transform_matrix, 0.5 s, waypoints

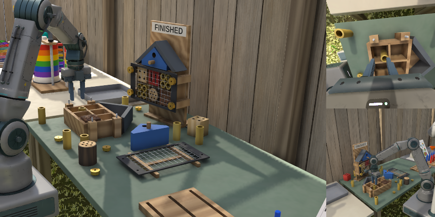R 437 291 123, 2 0 -100, 100 -9 2, 33. Base. Camera -269 -1219 597, 58 76 -30, 80 -60 3
matrix: 0.090 0.996 0.018 0.437 0.996 -0.090 -0.003 0.291 -0.001 0.018 -1.000 0.123; gripper: 0.033
base: 0.000 0.000 0.000

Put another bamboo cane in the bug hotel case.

matrix: 0.089 0.996 0.005 0.332 0.996 -0.089 0.002 0.382 0.002 0.005 -1.000 0.120; gripper: 0.048
